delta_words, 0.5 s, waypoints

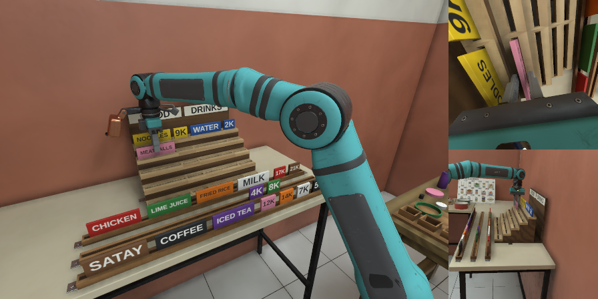R -264 316 758, 0 100 0, 45 1 -89, 21. Base. Camera 463, -1 40 92, 100 2 0

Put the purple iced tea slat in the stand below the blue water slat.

R right 1 up 41 near 2 tipaway 0 B500500500
